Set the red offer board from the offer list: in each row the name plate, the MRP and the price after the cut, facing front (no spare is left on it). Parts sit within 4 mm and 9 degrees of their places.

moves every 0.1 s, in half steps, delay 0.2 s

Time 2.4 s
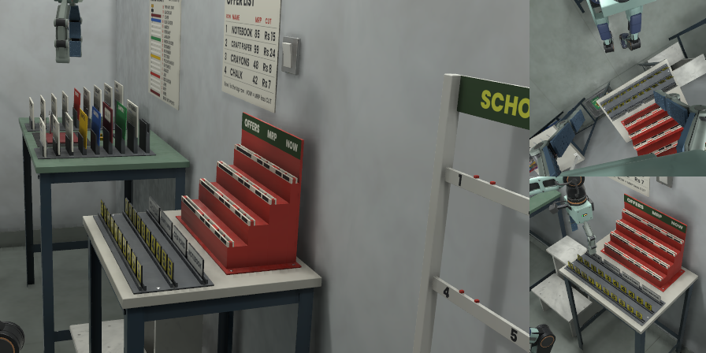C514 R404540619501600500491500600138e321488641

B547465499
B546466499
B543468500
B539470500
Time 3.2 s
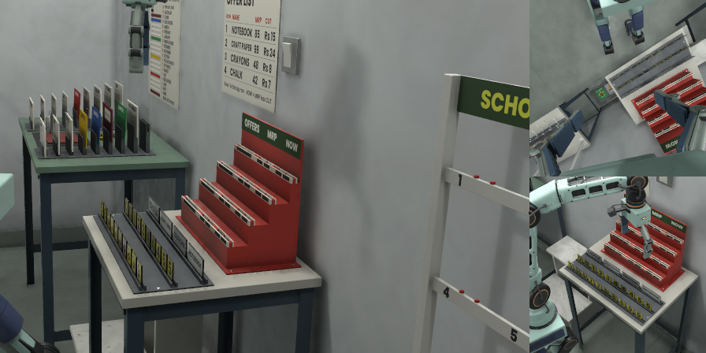C514 R443540595500600500491500600138e359488618

hold
hold
hold
hold
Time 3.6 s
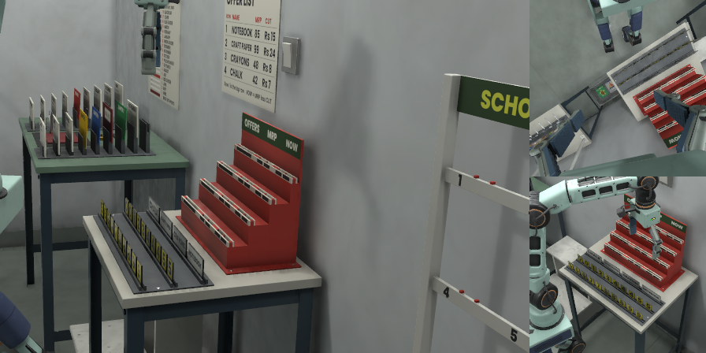C514 R446540594501600500491500600138e362488616

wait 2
R500498500
R500492500e500492500
R500478500e500478500
R500464500e500464500
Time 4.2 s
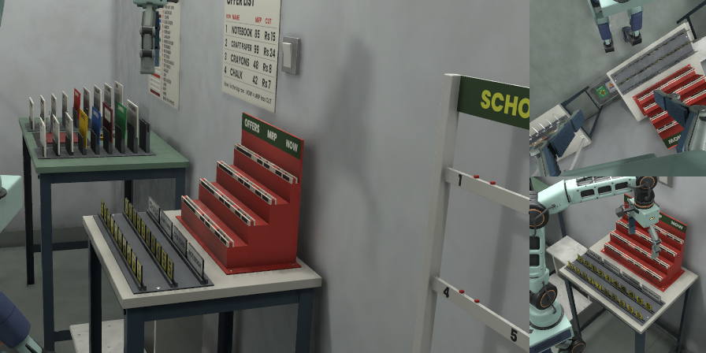C514 R446540594501600500491500600138e362488616

R500454500e502458501
R500448500e502458501
R500454500e502460501
R500460500e500460500
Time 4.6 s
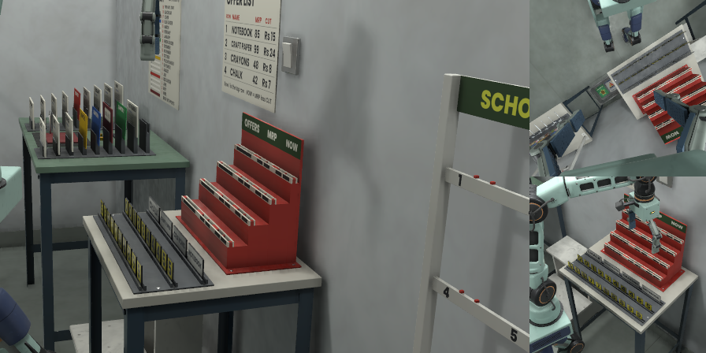C514 R446531593501600500491500600138e362479616

R500460500e500460500
R500460500e500460500
R500460500e500460500
R500462500e500460500
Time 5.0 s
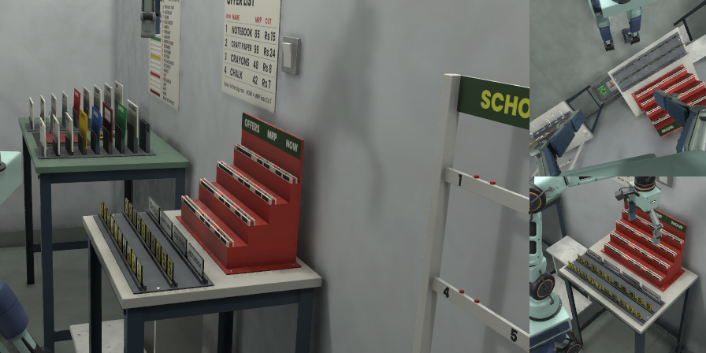C514 R446522593501600500491500600138e362470616

R500462500e500460500
R500462500e500460500
R500464500e498458499
R500474500e497460498
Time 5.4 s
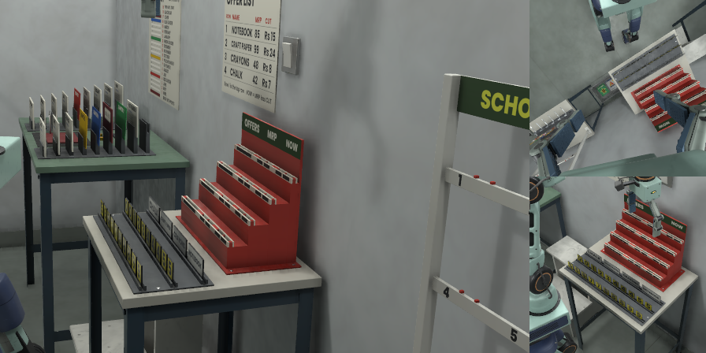C514 R446513593501600500491500600138e362462616

R500488500e497476498
hold
hold
hold
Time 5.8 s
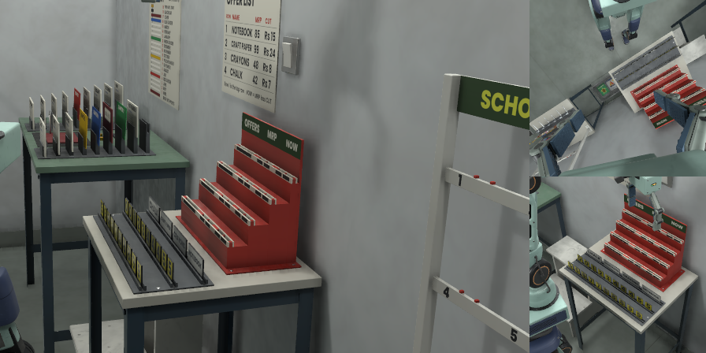C514 R446509593501600500491500600138e362456616

hold
R503512502500494500460
R508528507500486500460
R513548510500476500460
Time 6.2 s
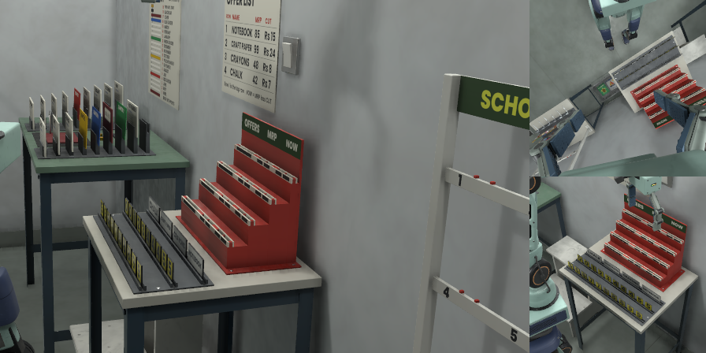C514 R446510594501600500489500599138e362456616

R516564512500470500460
R517574514500466500460
R519576515500464500460
R519576515500464500460
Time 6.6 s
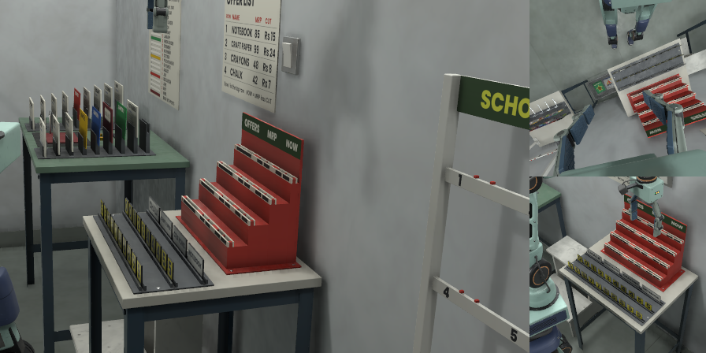C514 R449523596500600500469500595090e364457616

R518578513500464500460
R518578513501464498460
R517578514501464498474
R515576513501464498500
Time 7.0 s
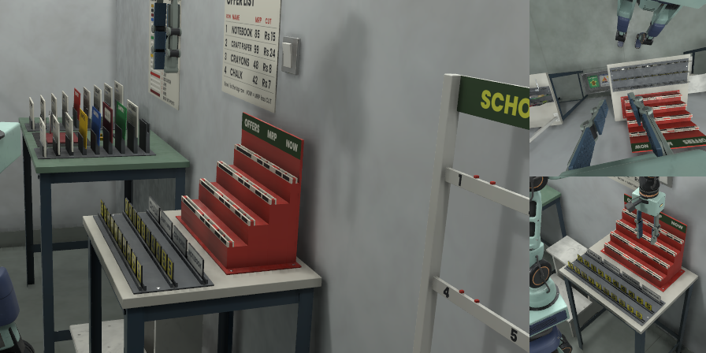C514 R453540599500600500444500583032e369458619

R516576512500464500500
R518576513500464500500
R517576514499464497500e535514516
R515578513499464497500
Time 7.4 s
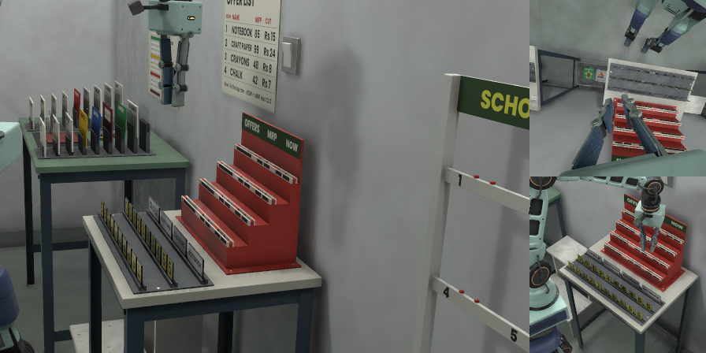C514 R457557602499600500423499564021e376460621

R514578512500464500500
R516578512500464500500
R517578510501464498500
R515578511501462498500
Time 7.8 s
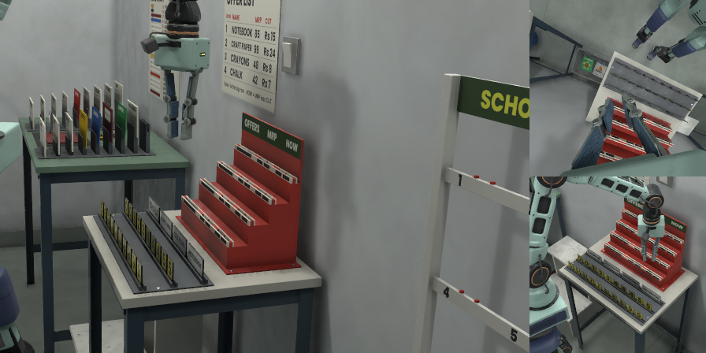C514 R461574605499600500409500541021e385464624

R513578510500462500500
R515578511500464500500
R514578512501464498500
R512578511499464497500
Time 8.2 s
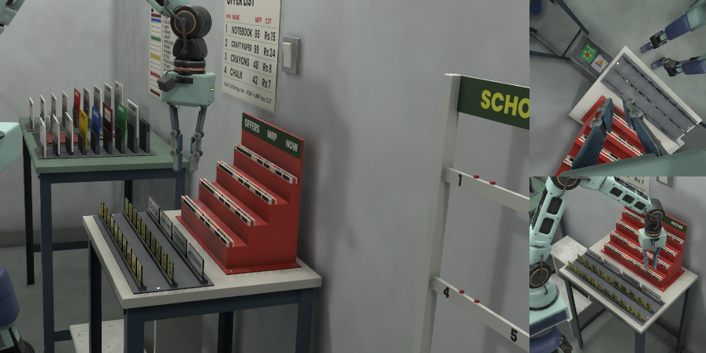C514 R464592608499600500401499514021e395470624

R513576510499464497500e546534501
R513578510500464500500e547538499
R512578507500464500500e546540492
R509578505501464498500e544540488
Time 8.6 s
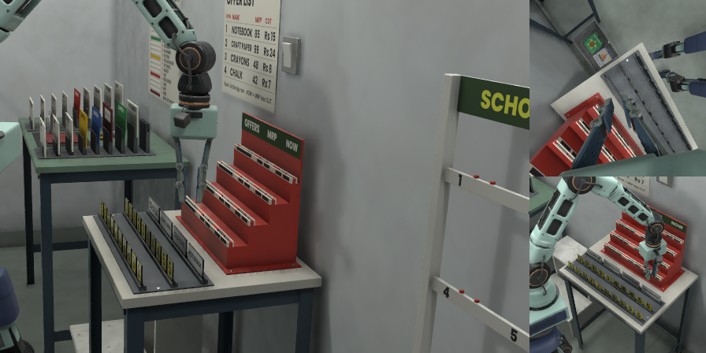C514 R467609610499600500401499486021e406478624

R508572507501468498500
R504556505501478498500
R503536502501490498500
R500520500500496500500
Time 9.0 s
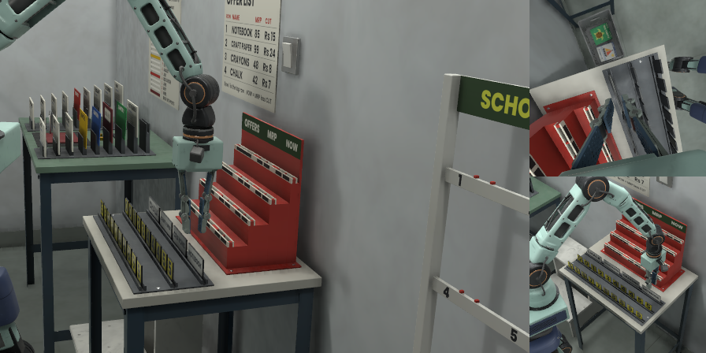C514 R469625611499600500407500463021e415486622

R500510500
hold
hold
hold
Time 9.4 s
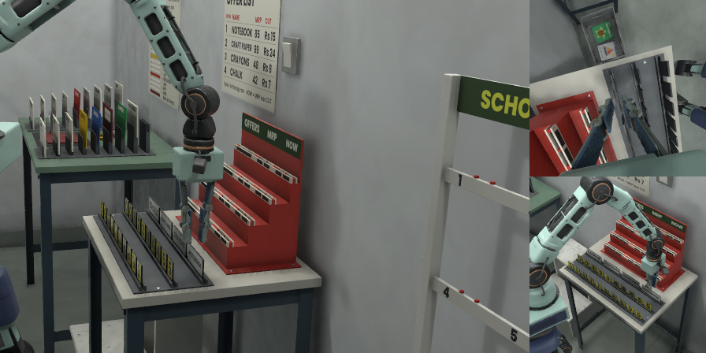C514 R469628612499600500408499462021e416488622

hold
R501508503499500497500
R504520505
R502532504498502499500
R502538501
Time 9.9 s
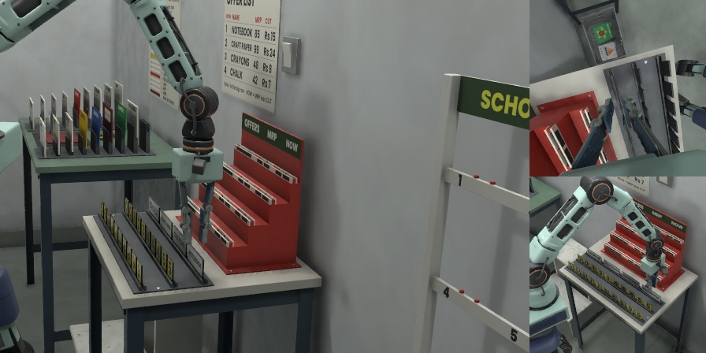C514 R469629612501600500408501462021e417489622

R500530500
R500518500
hold
hold
